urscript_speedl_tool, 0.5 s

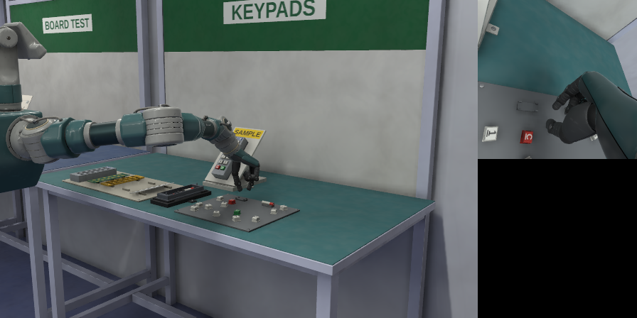R 19 420 1623, -2 100 -1, 89 2 45, 8, tips 15 30 124, 16 63 126, 6 44 75, -10 40 66, -21 39 60. Base. Camera 1300, 0 20 98, 100 0 0

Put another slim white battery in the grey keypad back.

speedl(in_tool([-0.125, 0.088, 0.021, -0.02, -0.01, -0.72]), a=5)
rq_move(232)
set_thumb([0.000, 0.000, 0.000])
set_index([0.000, 0.000, 0.000])
set_middle([0.000, 0.000, 0.000])
set_ring([0.000, 0.000, 0.000])
set_little([0.000, 0.000, 0.000])
set_base([0.000, 0.000, 0.000])
